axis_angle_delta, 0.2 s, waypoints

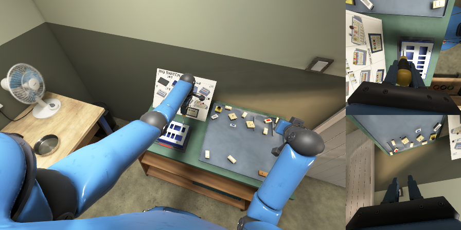R 540 -359 410, 75 -23 -62, 29 96 0, 26. L 680 70 219, 0 0 -100, -97 26 0, 30. Base. Camera 99 15 945, 58 13 -80, 21 -98 0

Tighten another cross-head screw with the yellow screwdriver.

right position: 0.2 0.0 -0.1; rotation: -0.03 1.00 -0.01 0.1
left position: 0.2 0.0 -0.6; rotation: -0.02 0.00 -1.00 26.8; gripper: 0.0
base: 0.1 0.0 0.0
